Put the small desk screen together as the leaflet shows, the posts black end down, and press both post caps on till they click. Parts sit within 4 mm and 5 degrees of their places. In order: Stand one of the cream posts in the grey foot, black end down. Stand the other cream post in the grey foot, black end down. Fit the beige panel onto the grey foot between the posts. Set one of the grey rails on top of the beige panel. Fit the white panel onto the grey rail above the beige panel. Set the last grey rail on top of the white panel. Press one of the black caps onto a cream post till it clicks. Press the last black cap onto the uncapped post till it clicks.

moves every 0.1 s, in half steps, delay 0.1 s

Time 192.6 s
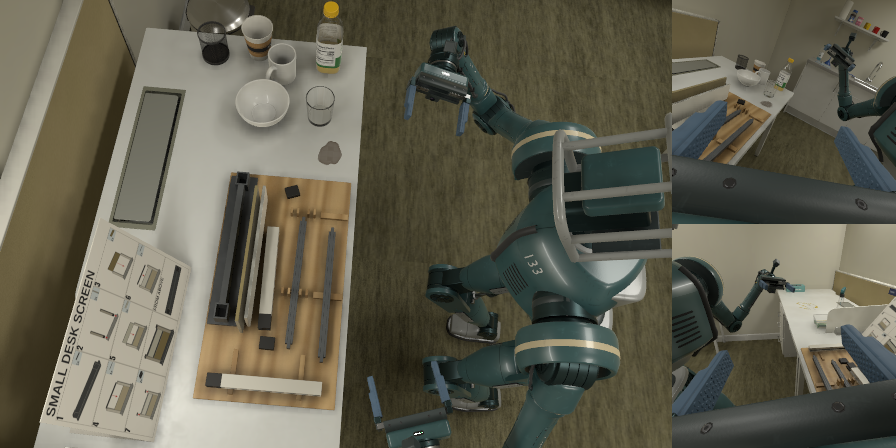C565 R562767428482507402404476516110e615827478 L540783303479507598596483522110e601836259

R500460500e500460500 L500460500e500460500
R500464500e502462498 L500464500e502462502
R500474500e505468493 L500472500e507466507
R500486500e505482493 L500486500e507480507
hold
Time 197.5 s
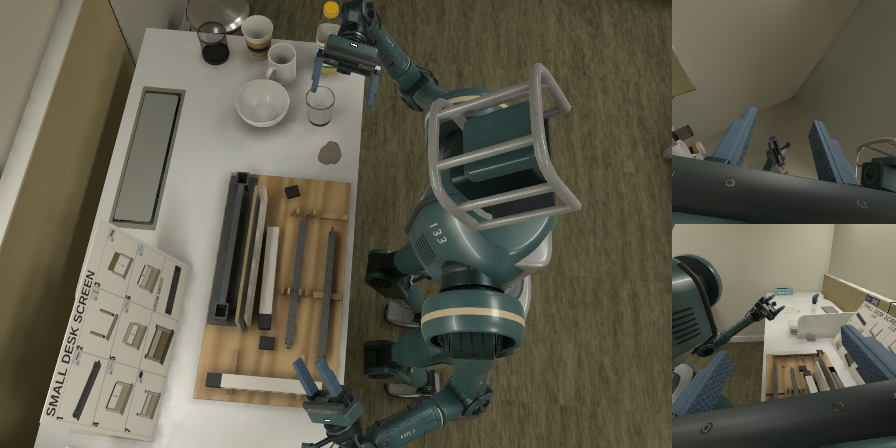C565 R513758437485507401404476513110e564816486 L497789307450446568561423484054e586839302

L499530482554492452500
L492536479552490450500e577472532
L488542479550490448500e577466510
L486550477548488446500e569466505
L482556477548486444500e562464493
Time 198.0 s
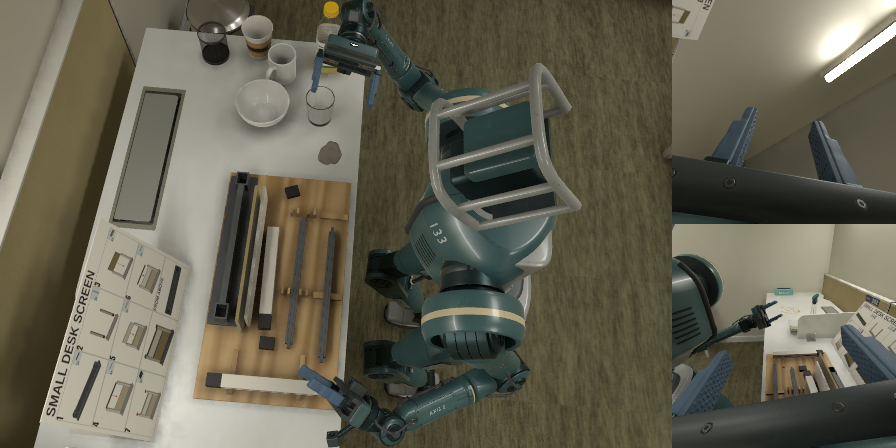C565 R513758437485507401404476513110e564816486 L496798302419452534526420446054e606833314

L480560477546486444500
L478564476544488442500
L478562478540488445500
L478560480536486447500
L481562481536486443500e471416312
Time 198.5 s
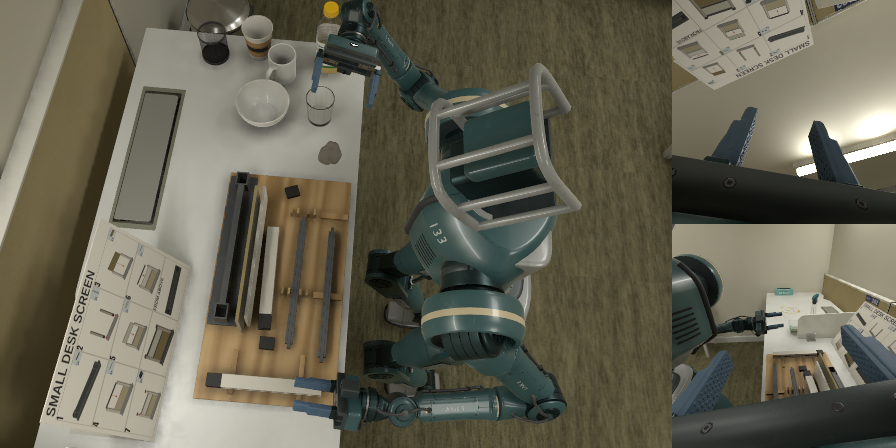C565 R513758437485507401404476513110e564816486 L490815296401491510497442418054e619821298

L483570485537486439500e436412322
L487574493537486437500e411420354
L494568496535484435500e399428385
L503560510531486437500e397440414
L512548525526488444500
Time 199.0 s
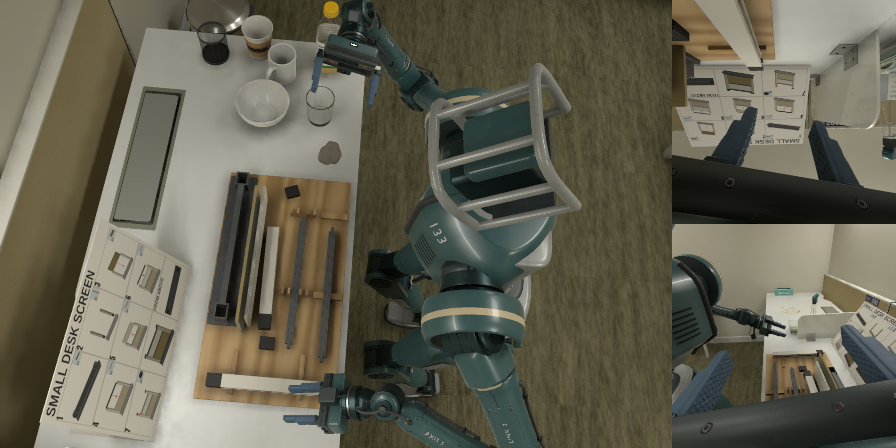C565 R513758437485507401404476513110e564816486 L487833294411545503487480403054e602800255

L521538538518488450500
L528528548513490455500
L517528545507494465500
L498538532504496476500
L481544519503496486500
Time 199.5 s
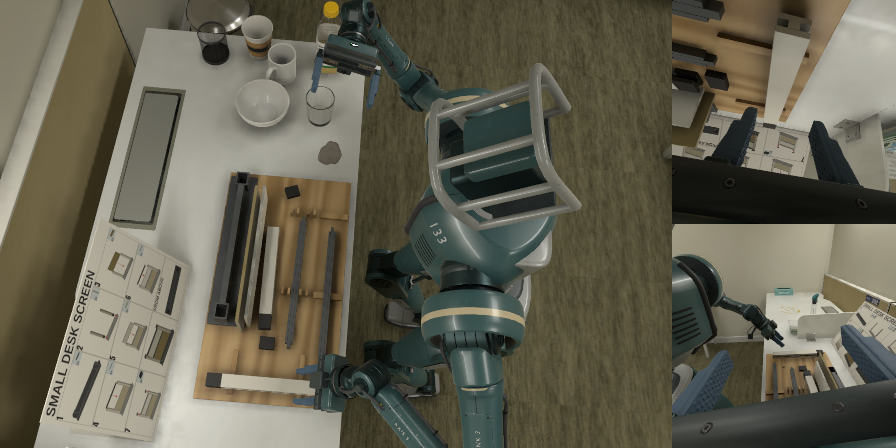C565 R513758437485507401404476513110e564816486 L492843305435576504492498400054e578796246

L473540512
L480526506
hold
L498500500
hold
hold
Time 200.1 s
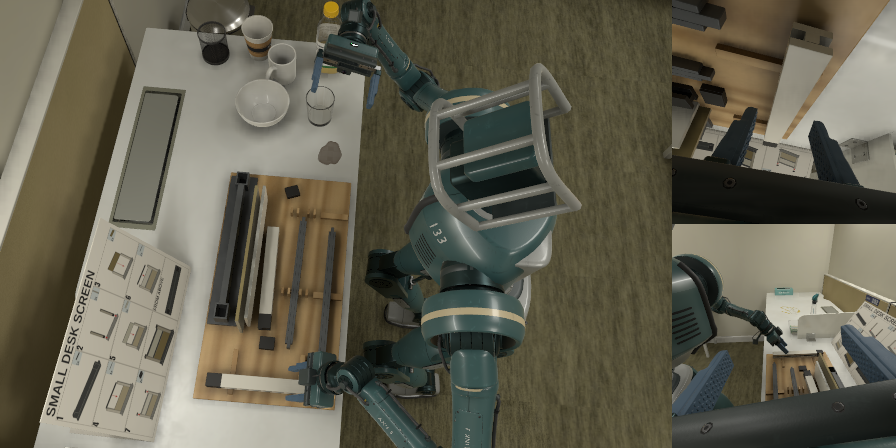C565 R513758437485507401404476513110e564816486 L487850307439579504493500400054e573805250

L492508499
L482520499498502500500
L476528500
L474530500
L476530502
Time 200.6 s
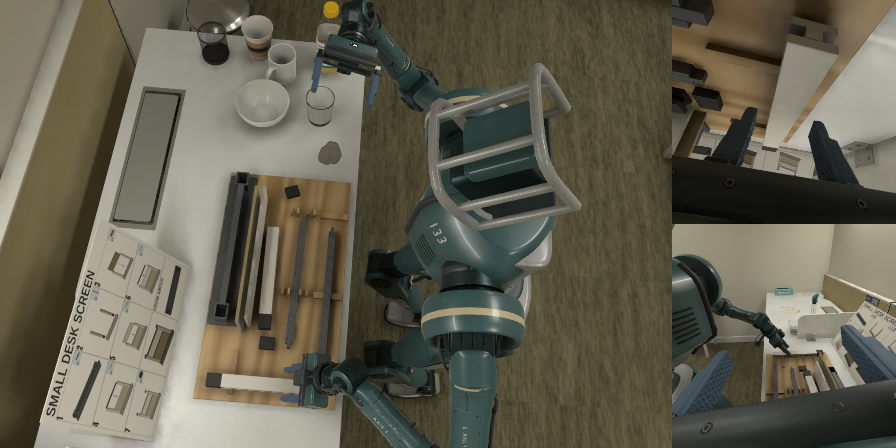C565 R513758437485507401404476513110e564816486 L484854307439579504492499400054e571808252

L478526502
L486518501
hold
hold
L500500500500500500460
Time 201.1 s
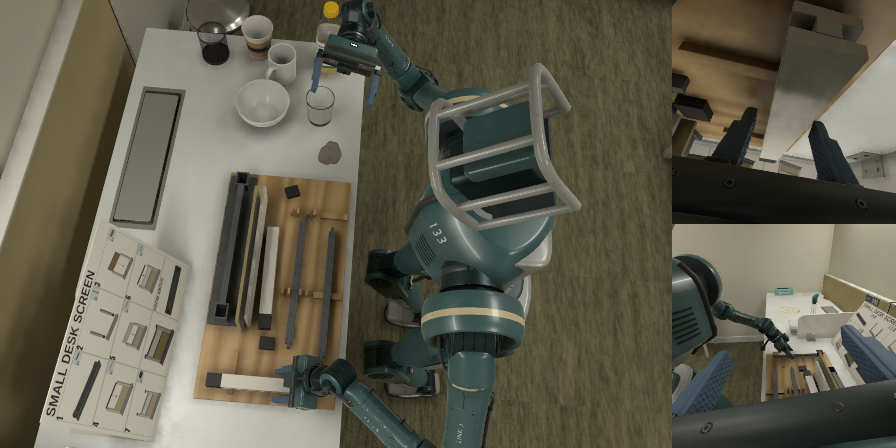C565 R513758437485507401404476513110e564816486 L479860307439579504492499400054e570812255

L500500500500500500460
L500500500500500500460
L500500500500500500460
hold
hold
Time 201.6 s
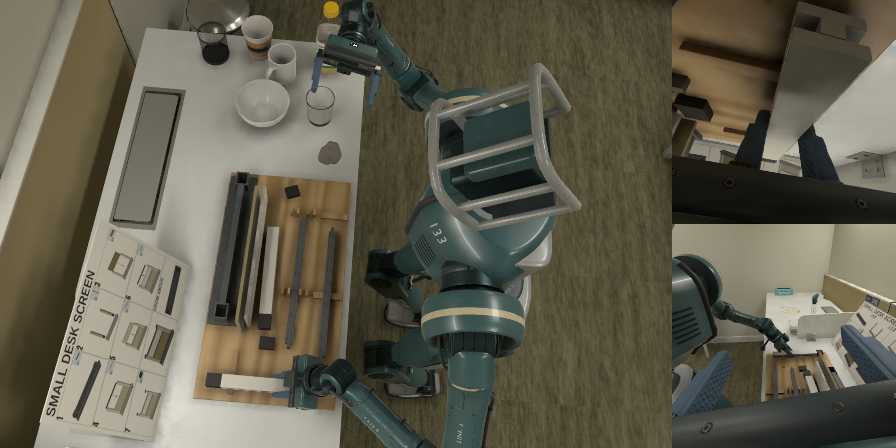C565 R513758437485507401404476513110e564816486 L479860307439579504492499400030e570812255

hold
hold
L500474500498502500500
L496446504494506500500
L483424513482520503500
L472414522470536506500
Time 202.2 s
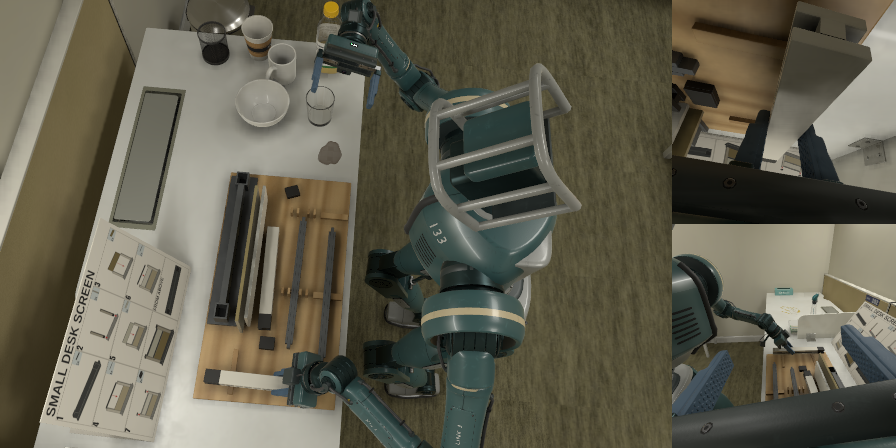C565 R513758437485507401404476513110e564816486 L479852308439579503488495401030e568810254

L464418529460548507500
L458424531454556508500
L456430533450558508500
L457434535450558508500
L457436537453560510500
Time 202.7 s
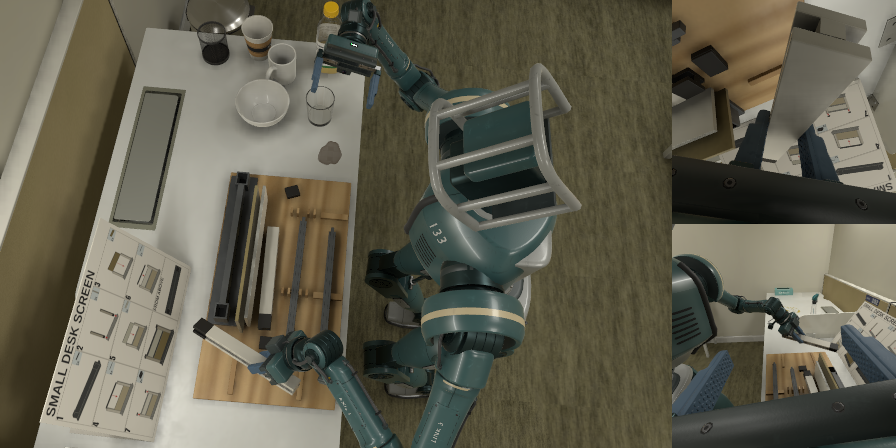C565 R513758437485507401404476513110e564816486 L467829317435576503442453433030e544805256

L457436537453560510500
L457436535451558510500
L459438537451558510500
L461442537453560510500
L463444537453560510500
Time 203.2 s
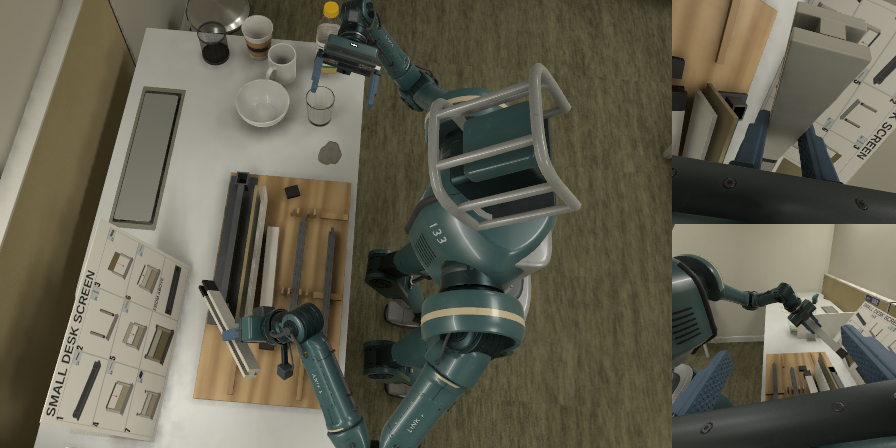C565 R513758437485507401404476513110e564816486 L456814326432573505427432494030e529799261

L465446537451558510500
L465452535450558508500
L467460535450560508500
L470464532453560510500
L472470530453558510500
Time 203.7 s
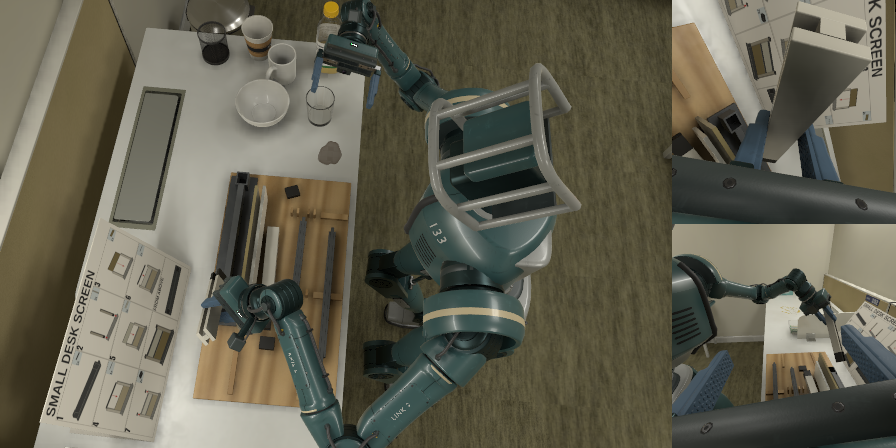C565 R513758437485507401404476513110e564816486 L445800337431572511452444568030e514787268

L474478528452558508500
L476492528452558508500
L478508526455554510500
L483530519464542507500
L489548513476530504500
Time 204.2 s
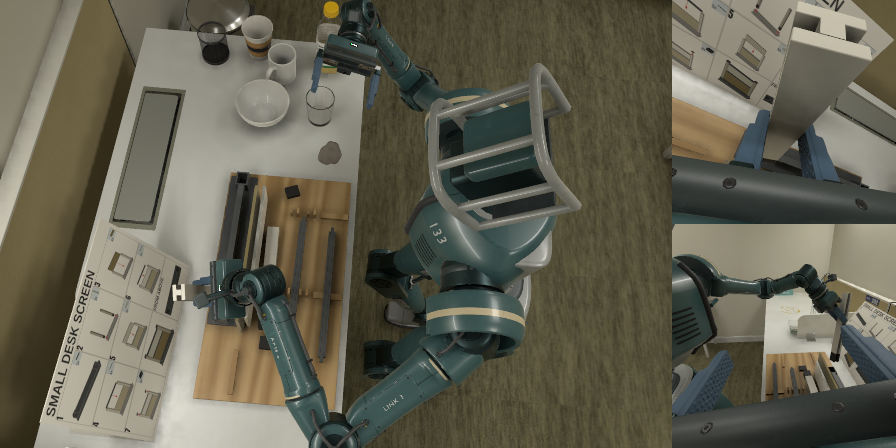C565 R513758437485507401404476513110e564816486 L439799344433573514495477597030e509781272

L494554506488516503500
L498550502
L500530500
L502510498500500500500
hold
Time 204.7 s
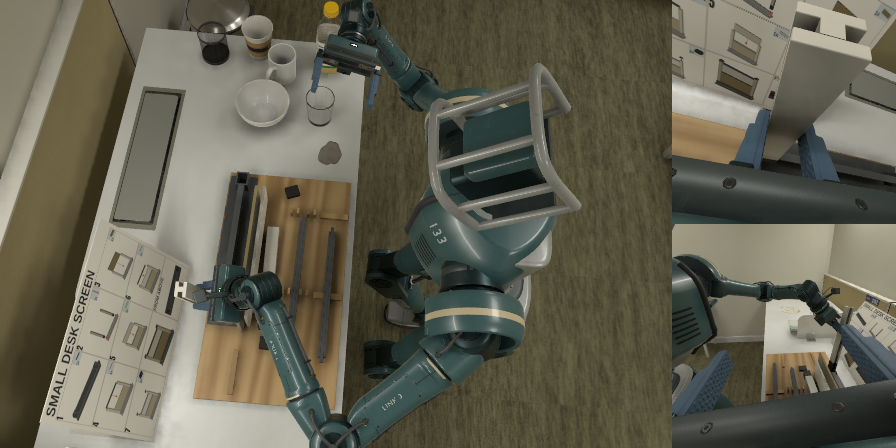C565 R513758437485507401404476513110e564816486 L438811345433573515506485599030e510785272

L500498500
hold
L498502500
L498506500498502500500
L498510500
L498508500500500500500
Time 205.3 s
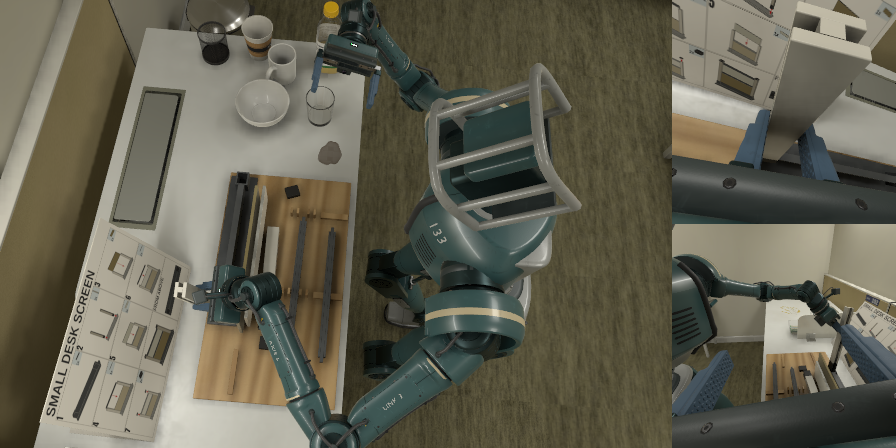C565 R513758437485507401404476513110e564816486 L438811345433573515506485599030e510785272

L494504494
L491500493500500502500
L502498500494500506500
L517500513489500513500
L523500518485500517500
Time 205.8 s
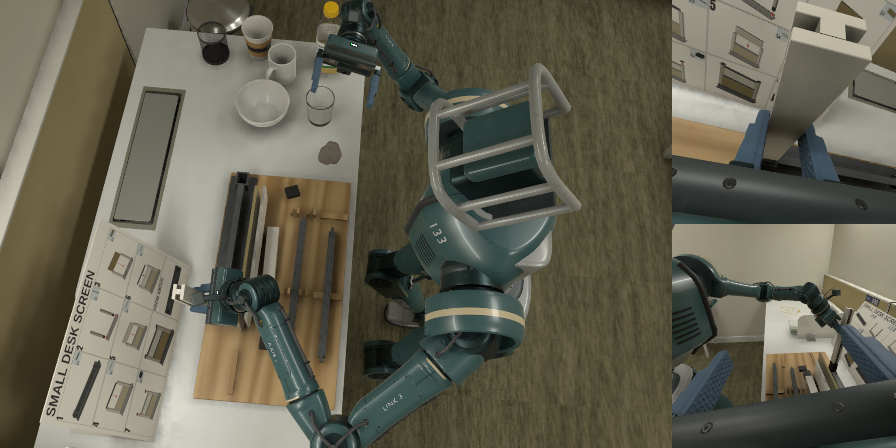C565 R513758437485507401404476513110e564816486 L437812344432572514507487599030e511786272

L523502518485500517500
L519506517487500513500
L515510515489500511500
L509508507
hold
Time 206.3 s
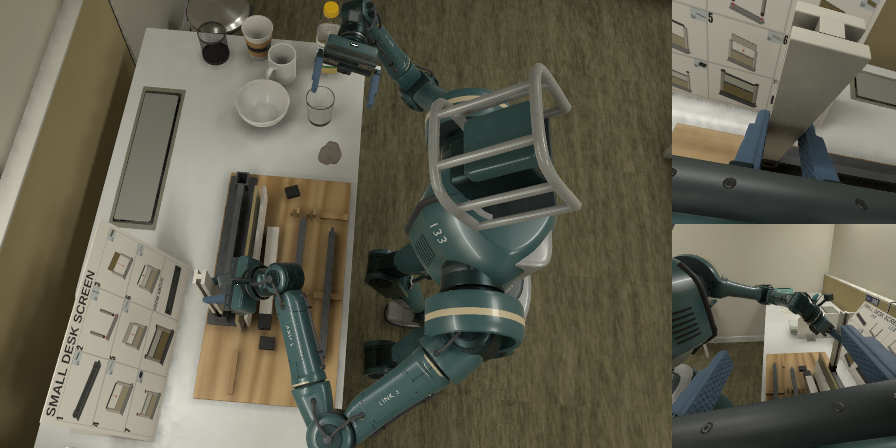C565 R513758437485507401404476513110e564816486 L443813350422563506508500600030e509788275

hold
L502504500
L504512502
L504520502498500500500
L502522502
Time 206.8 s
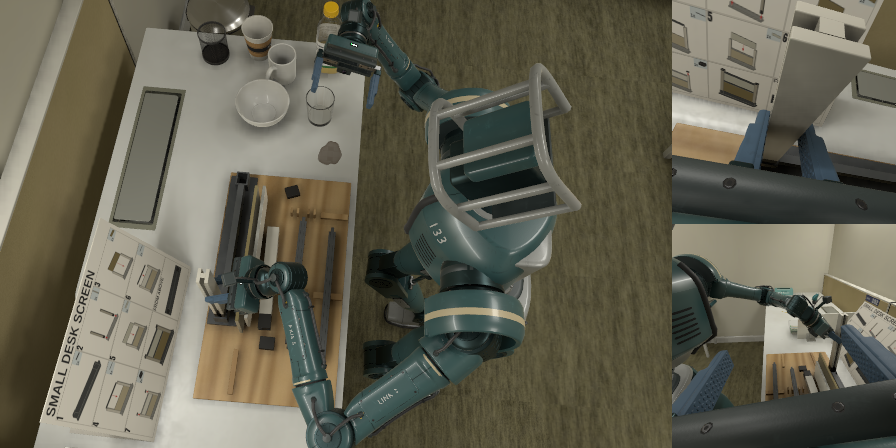C565 R513758437485507401404476513110e564816486 L444816350422562506508501600030e510790275

L500522500
L500520500
L500516500
L502510500
hold
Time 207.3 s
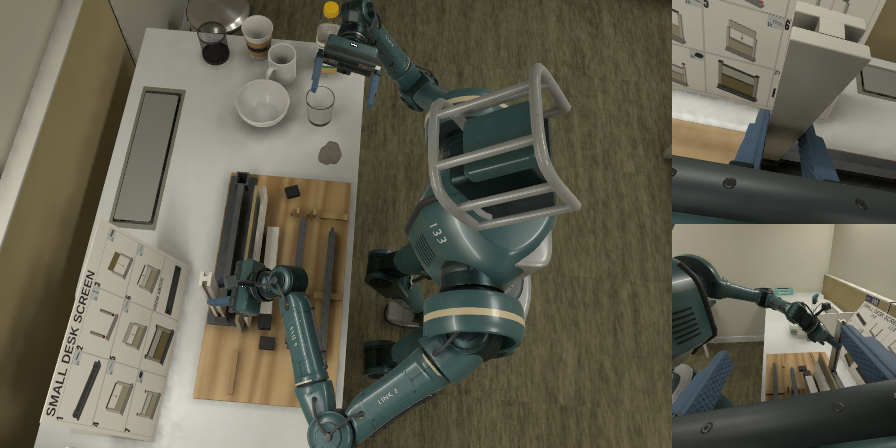C565 R513758437485507401404476513110e564816486 L444821350422562506508501600030e510792275

L500504500
hold
hold
L500500500
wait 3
R493516488501502488500 L500500500500500500520
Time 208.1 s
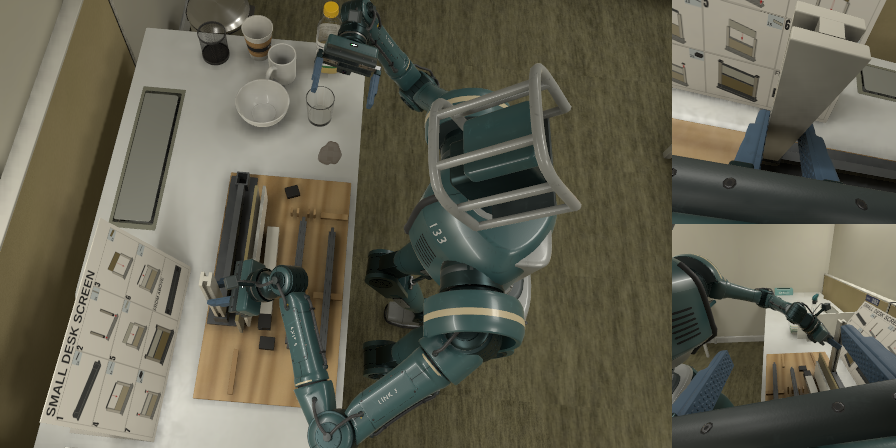C565 R513758437485507401404476513110e564816486 L444821350422562506508501600030e510792275

R486532473500504472500
R479542460500506454500
R472542450501508438460 L504498500
R470530448503512430460 L522486496500500498500
R472514450504514427460 L542470493
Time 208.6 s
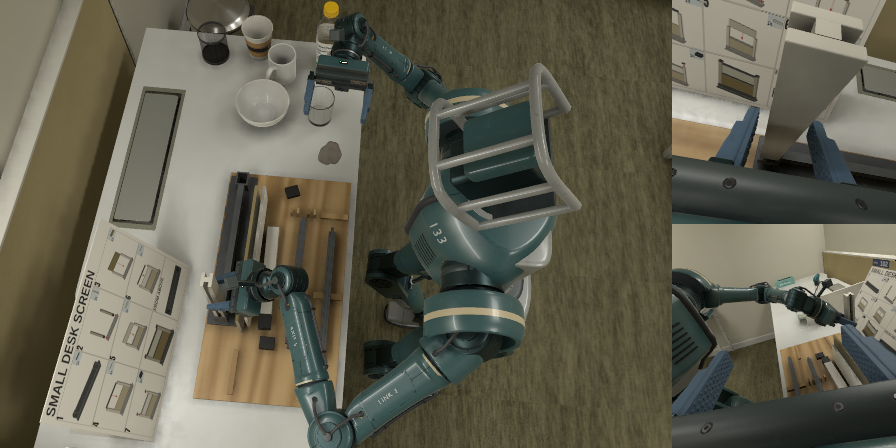C565 R508766428484513402402509517109e568814489 L444821350422562506508501600050e510792275

R477492456506514427460 L553458484500502496500
R477478458506516427460 L552456470497504492500
R479474458509518429460 L530464452497508486500
R479480458511522429500 L507474433496510480500
R477494458515526431500 L485482411496512476500
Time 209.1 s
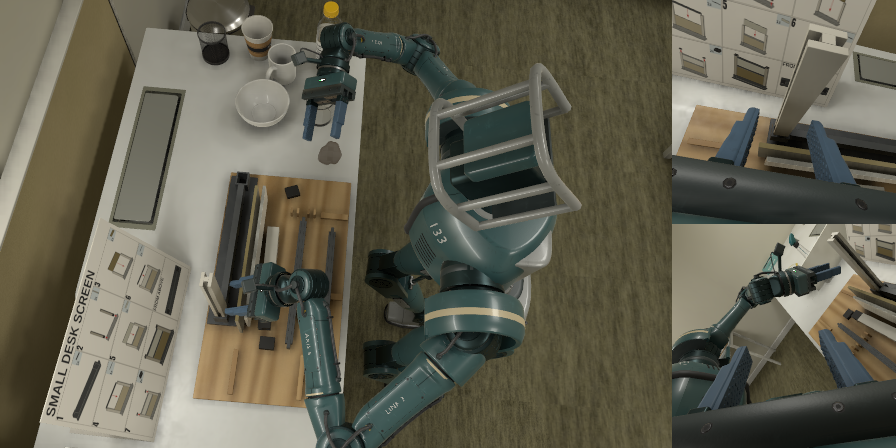C565 R502765416486530406433567532064e560794500 L455811343426567507511502599050e514786267

R479508456517530433500 L470486394496514474500
R478522454519532434500 L458496393496514474500
R478534454521534436500 L450502404498512476500
R479544456523538438500e431480467 L457500407499510482500
R481552455526540442500e431484459 L469490408497506490500
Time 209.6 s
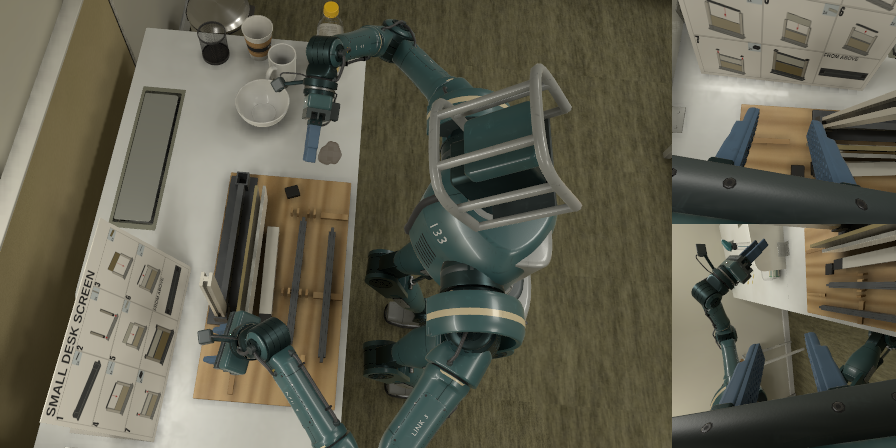C565 R496769403488554417497583555042e542782496 L447808316445582513523501597050e526776254

R480562453528542444500 L482484423498504496500
R476574454528546448500 L492486446500502498500
R475586456529552456500 L496492472
R473596456531556461500 L499496492
R471604458532560469500
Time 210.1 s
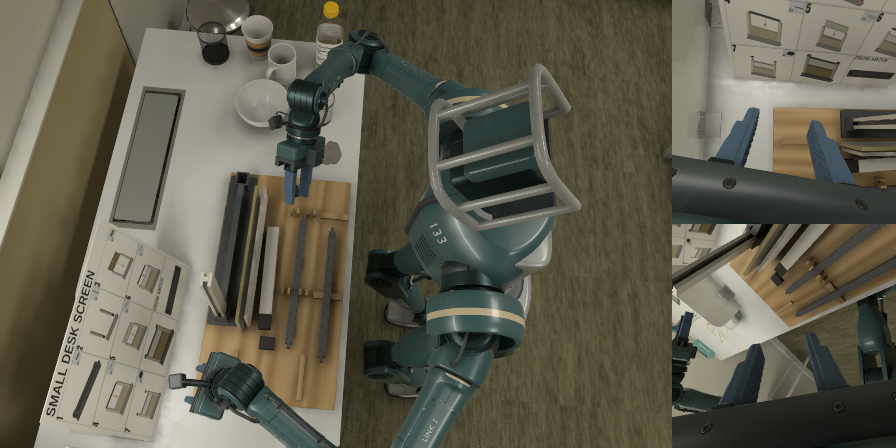C565 R489788390491579439559553561042e524778484 L442805299450585514527500596050e531773250

R469612462533564479500
R469616468533564487500
R470618472534562493500
R470620476534558497500
R472618478530552498500
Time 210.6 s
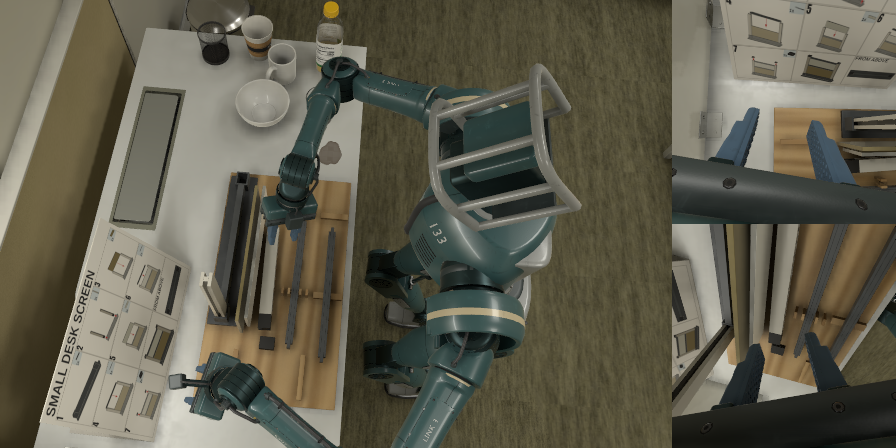C565 R481820380483595475594524526042e511782464 L442805299450585514527500596050e531773250

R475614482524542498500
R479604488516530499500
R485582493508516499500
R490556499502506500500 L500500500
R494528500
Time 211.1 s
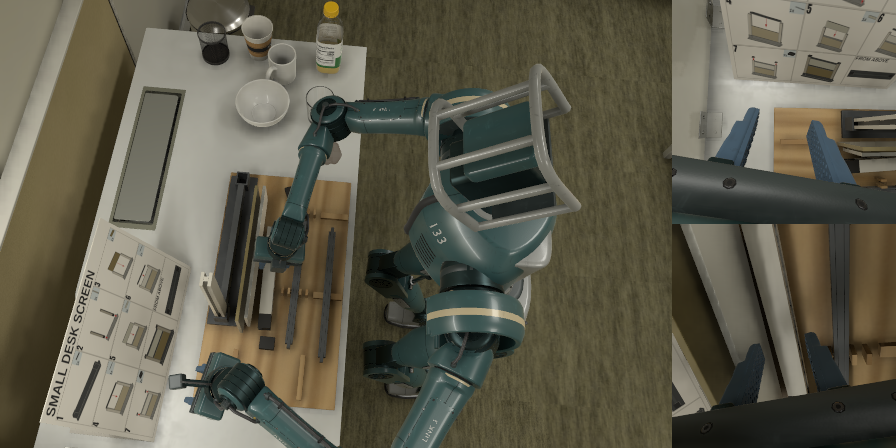C565 R474849376480598501598520497042e508792446 L442805299450585514527500596050e531773250

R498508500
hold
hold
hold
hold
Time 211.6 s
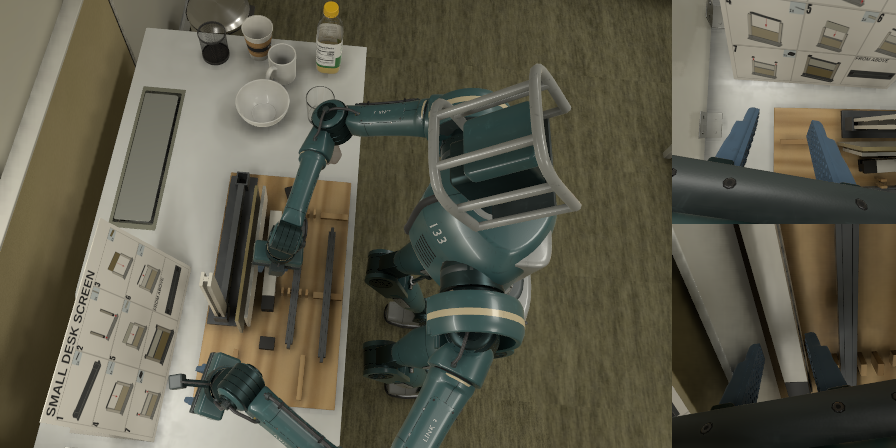C565 R473852376480598501598520497042e509794446 L442805299450585514527500596050e531773250

R502500520
R505502540
R506502554498500498500
R506504556 L500500500
R503516542
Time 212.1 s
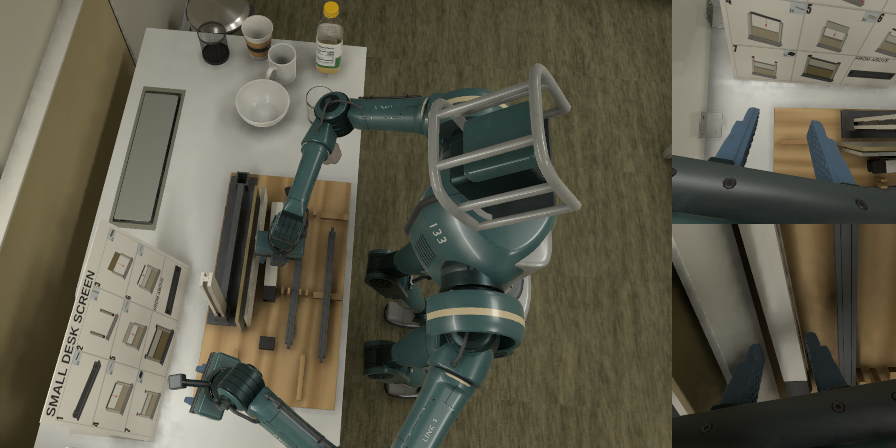C565 R474853385481598500598519496042e512794456 L442805299450585514527500596050e531773250

R498526524500500498500
R495532510
R494530502e502506496
R498518500e500500496
hold
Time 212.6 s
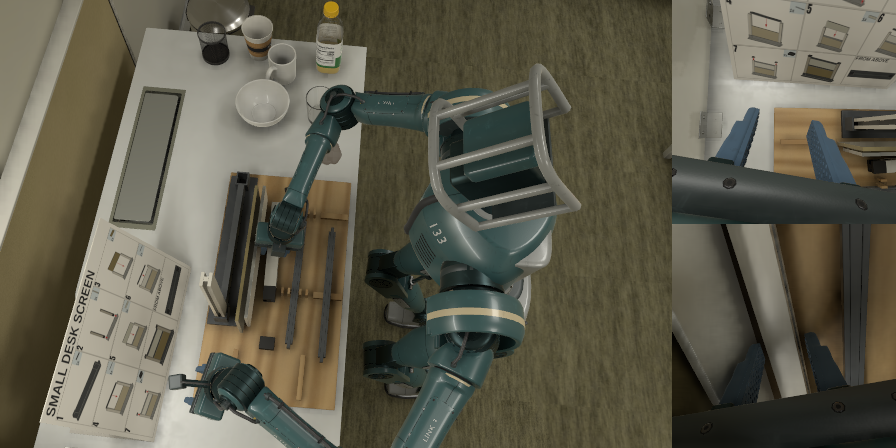C565 R474859390482598500598518496042e513796458 L442805298450585514527500596050e531773250

R508500499500502500500
R516500499500504500500
R522500498500504500500
R524502498500504498500
R516504499499502490500
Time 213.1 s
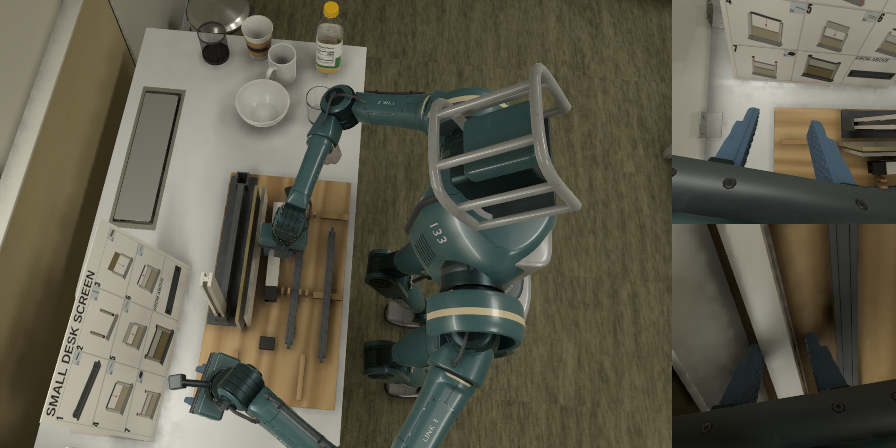C565 R477860390482598500598518494042e514797459 L442805298450585514527500596050e531773250

R504508500498500480500
R500510498498500474500
R498508498498500476500
R498504498499500486500
hold
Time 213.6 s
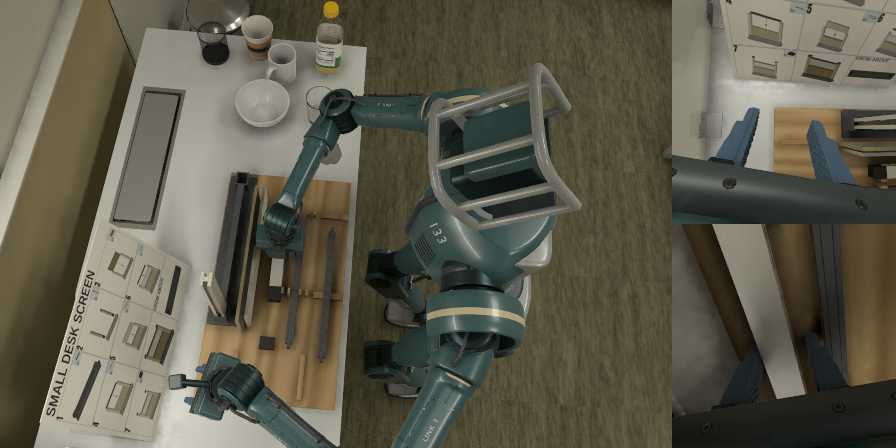C565 R478861389498600499600502493042e513797455 L442805298450585514527500596050e531773250

hold
R500500500500500500460
R500500500500500500460
R500500500500500500463
hold
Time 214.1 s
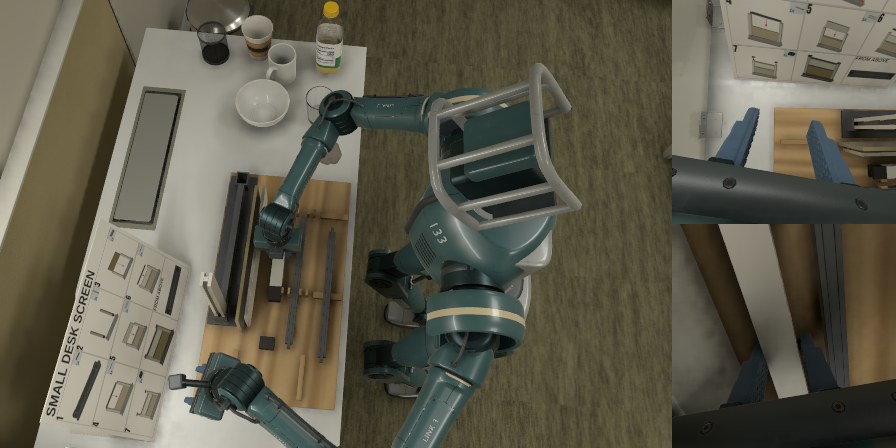C565 R478862389500600499600500493030e513797455 L442805298450585514527500596050e531773250

hold
hold
R500472502
R500442502
R498408504496496502500
R499384510490490507500
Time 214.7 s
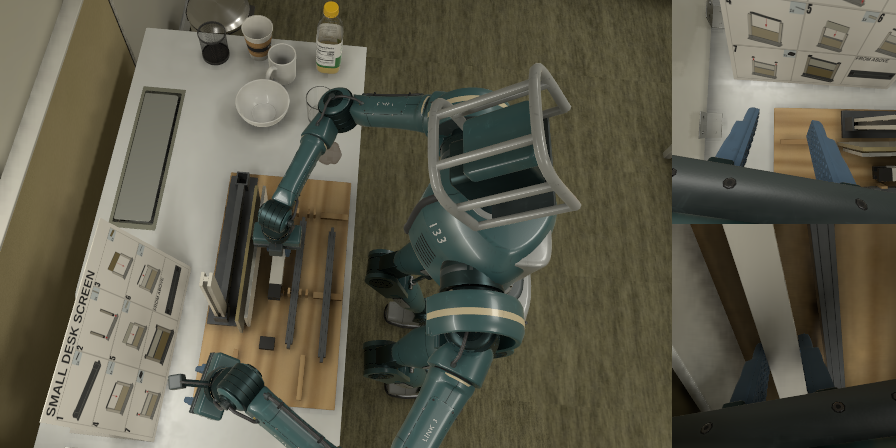C565 R478856390500600499600500493029e512795456 L442805298450585514527500596050e531773250

R495374518483484515500
R494376527476476522500
R495382535466466529500
R495392540461458535500
R495408542457454539500e586484604
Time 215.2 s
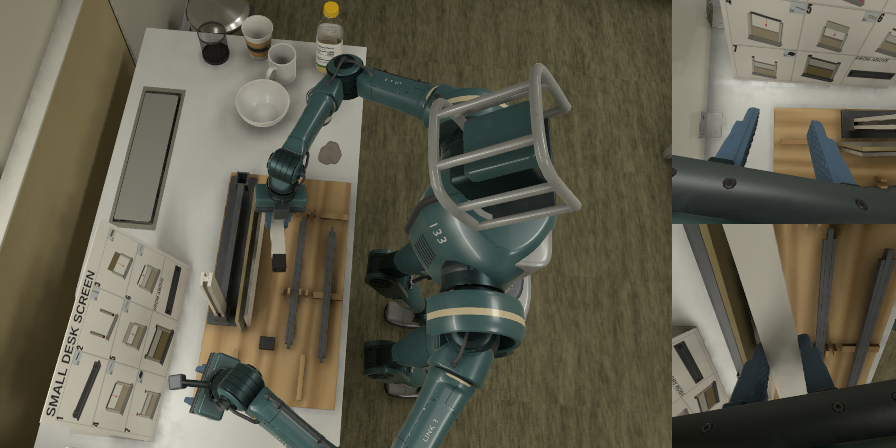C565 R477823396485596478598518511029e517783474 L442805298450585514527500596050e531773250

R495420544457454543500
R494428549462458551500
R490434555466464557500
R485442559473470564500
R480450558477478570500
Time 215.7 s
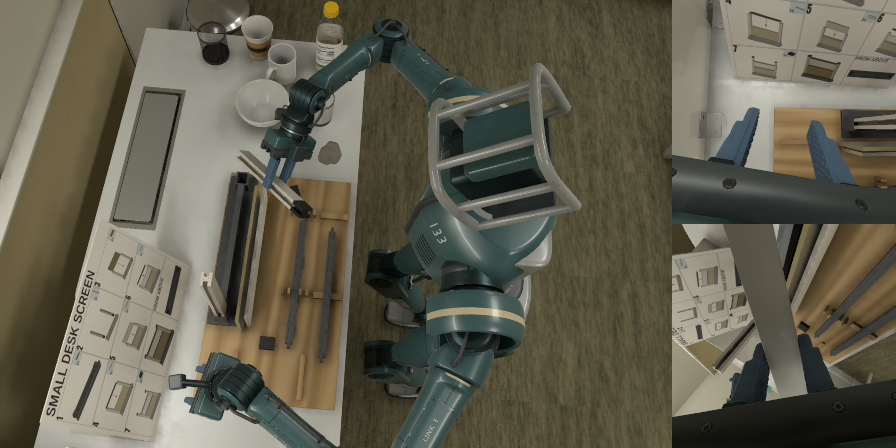C565 R476800409465568436569565531029e544781498 L442805298450585514527500596050e531773250

R476462556483490571500
R476472552489500569500
R477480546495504563500
R477486540500508556500
R477490536502510552500
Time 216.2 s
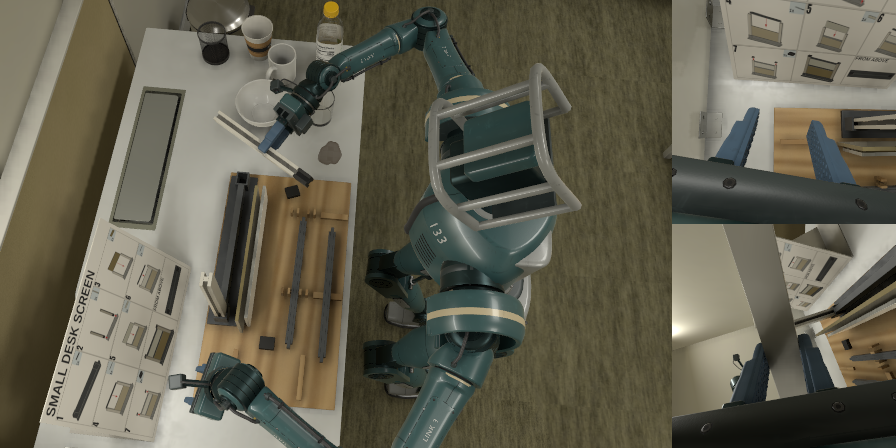C565 R470790423439527425513596524029e566780505 L442805298450585514527500596050e531773250

R471498542512516555500
R464506549527524558500
R467512541530522546500
R478512522524516524500
R483510507521514512500
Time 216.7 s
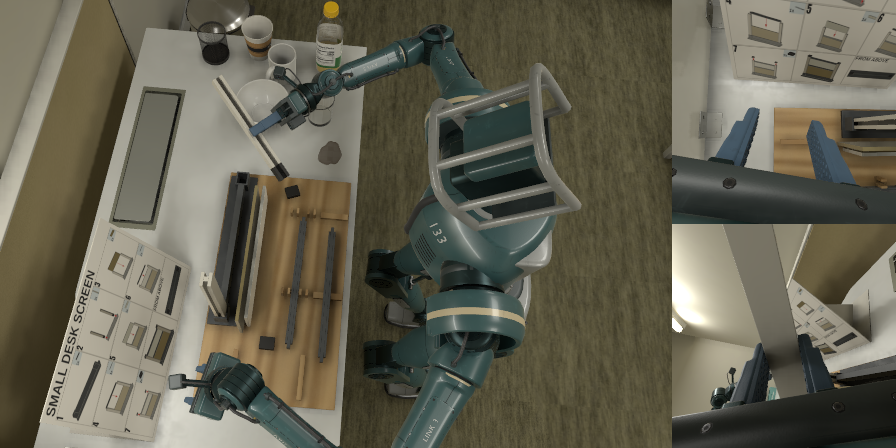C565 R462790435421503439471587541029e572792502 L442805298450585514527500596050e531773250

R486506505519512509500
R489508509519512509500
R487510511519512509500
R485512513521514508500
R483516509527518506500e478480500
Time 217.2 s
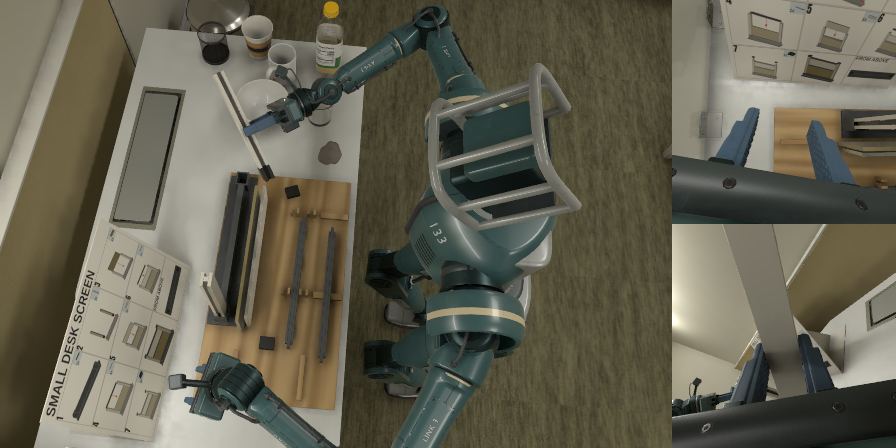C565 R457793438413504450469574559029e567779506 L442805298450585514527500596050e531773250

R481518510532522504500e472486496
R479522508534524501500
R475532512540530503500
R469544516552538504500
R467558517554540502500
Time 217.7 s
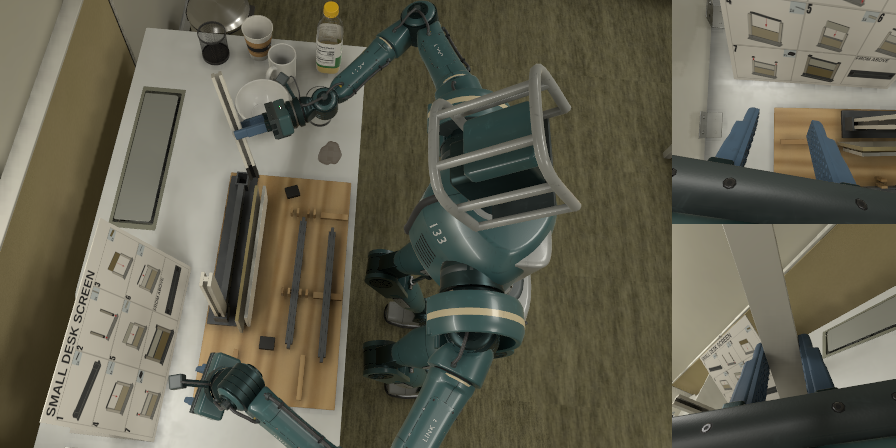C565 R451799441404513474484551585029e558776504 L442805298450585514527500596050e531773250

R471568514548536502500
R483568509532524502500
R494556504514512501500
R500536500
R500516498
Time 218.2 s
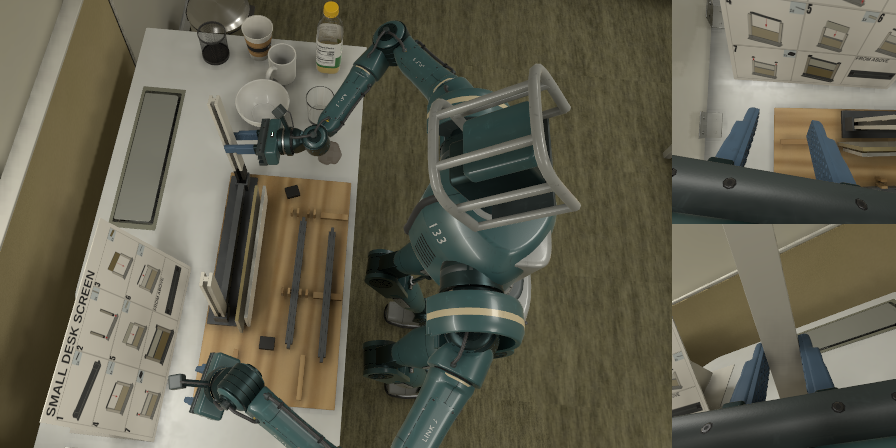C565 R445817445401516506509517598029e544785497 L442805298450585514527500596050e531773250

R500502500500500500500
hold
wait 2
R500504500
R500510502502500500500
R500512502
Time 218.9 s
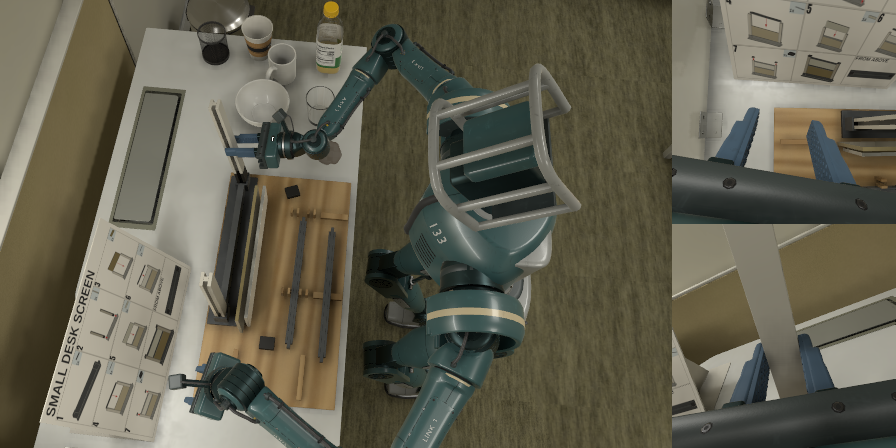C565 R445819444401516506509517598029e544786496 L442805298450585514527500596050e531773250

R500508500
R496504504
R493502509500500502500
R498498500507500508500
R509498491515502513500
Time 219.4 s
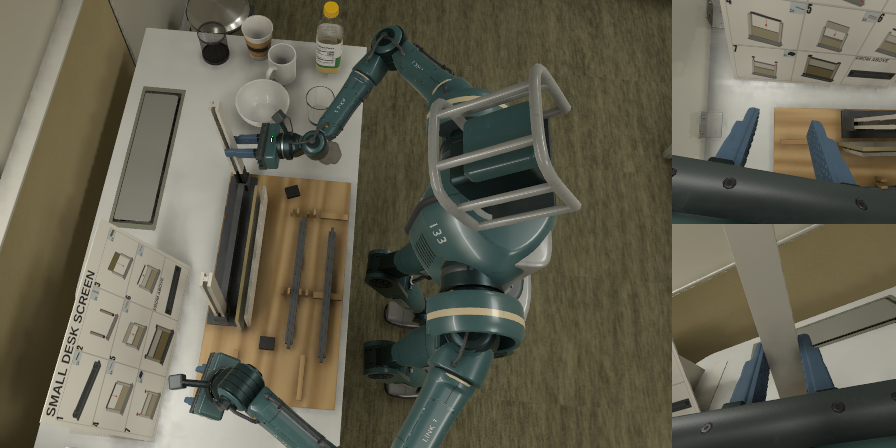C565 R445821445401516506509516598029e544787496 L442805298450585514527500596050e531773250

R513498485519502517500
R513502485517500515500
R513506487515500513500
R511508487513500511500
R507504491509500507500
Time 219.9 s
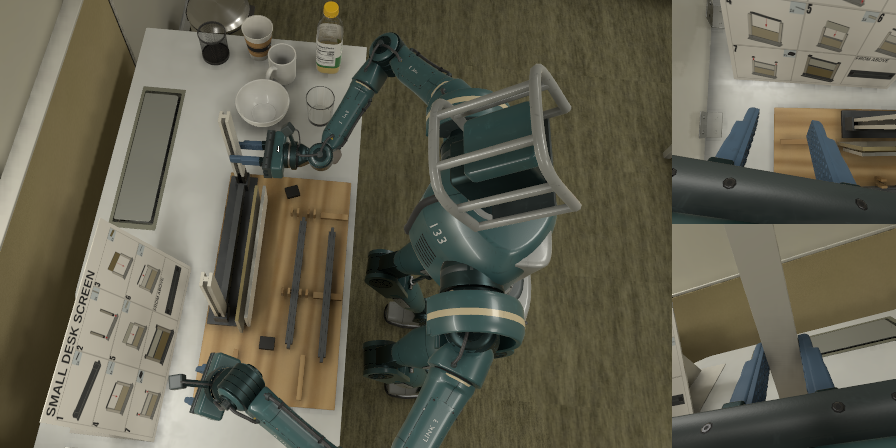C565 R448821442400503508508504600029e543791494 L442805298450585514527500596050e531773250

R502502498
hold
hold
R502504498
R504510498
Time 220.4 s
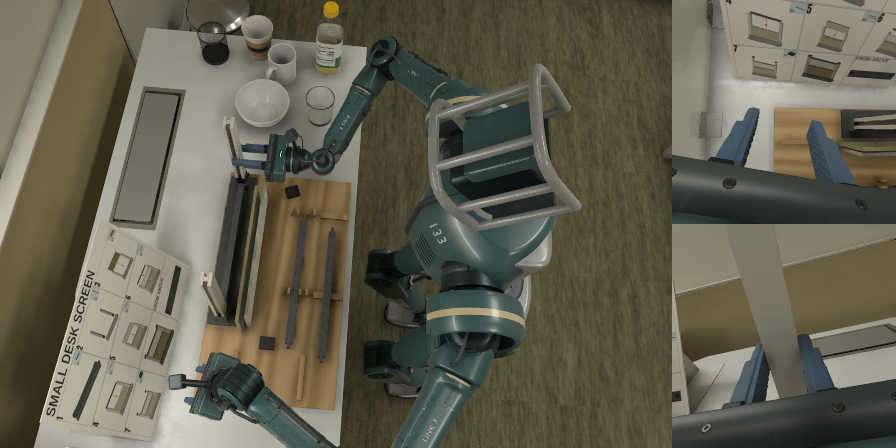C565 R449822441400500508508501600029e542793493 L442805298450585514527500596050e531773250

R502520498
R502524498500500498500
R502524498
R502522498
R500516500
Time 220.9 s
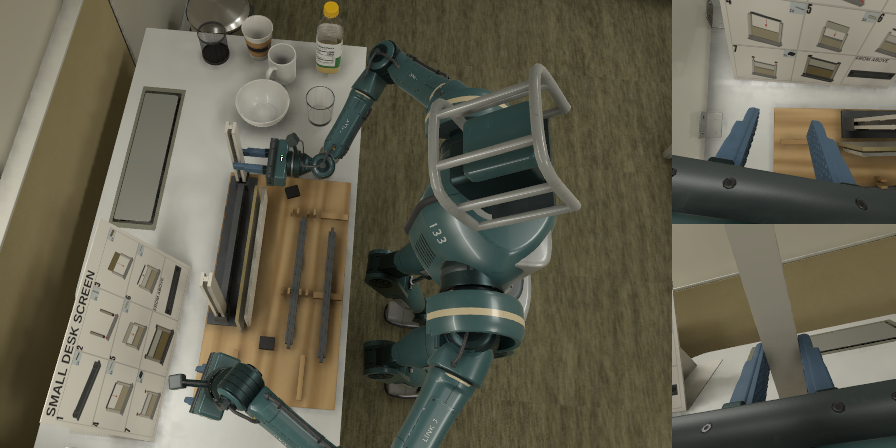C565 R449827440400499508508500600029e542795491 L442805298450585514527500596050e531773250

R500510500
hold
hold
R500500500500500500500
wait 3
R498502500500500500520
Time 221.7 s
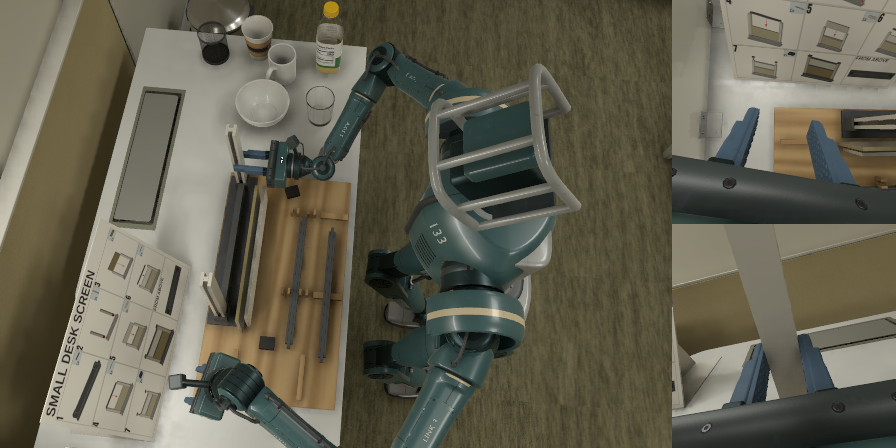C565 R449829440400499508508500600029e542796491 L442805298450585514527500596050e531773250

hold
hold
hold
R502498500
R522502498500500498500
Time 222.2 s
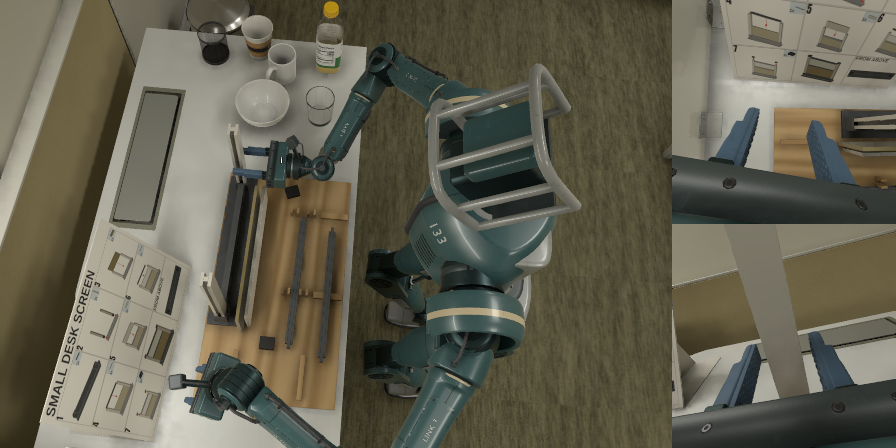C565 R449829440400499508508500600049e542796491 L442805298450585514527500596050e531773250

R548504494
R565498485500498498500
R570490475502496498483
R551480462502492498500
R522470452504488496500
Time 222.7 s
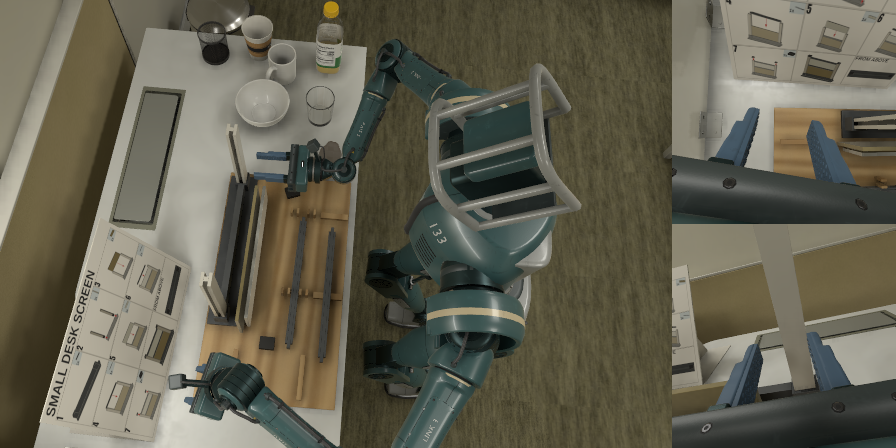C565 R465827435400502505505500600037e548796494 L442805298450585514527500596050e531773250

R487460437506482494500e474482496
R462450421505472492500e459474491
R457448413508456493500e466462499
R465450412508442495500
R480458423508432499500
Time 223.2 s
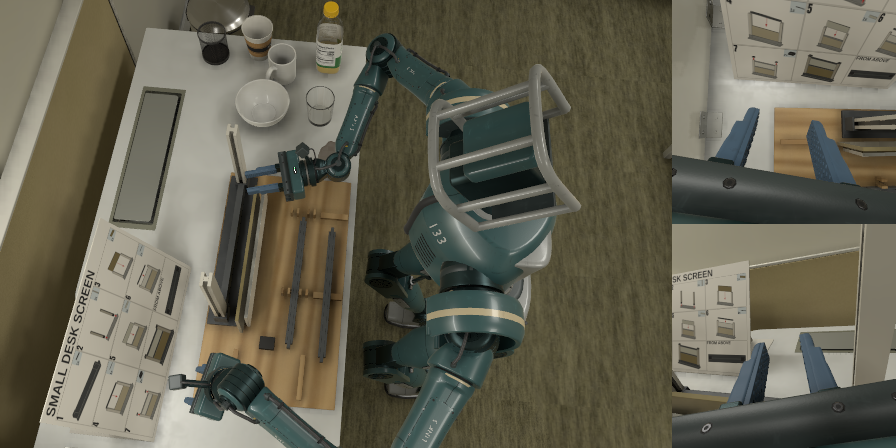C565 R458816416403508477477494597032e541791493 L442805298450585514527500596050e531773250

R493468434506428502500
R502482446510430497500
R506492451516434495500
R507500457525440488500
R507510459535446481500
